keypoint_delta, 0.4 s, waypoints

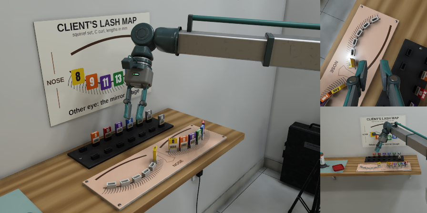R -78 324 752, -14 85 -51, -96 0 27, 22. Camera 461, 0 37 93, 100 1 0

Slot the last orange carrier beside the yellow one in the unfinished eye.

R417521545451501508464501535
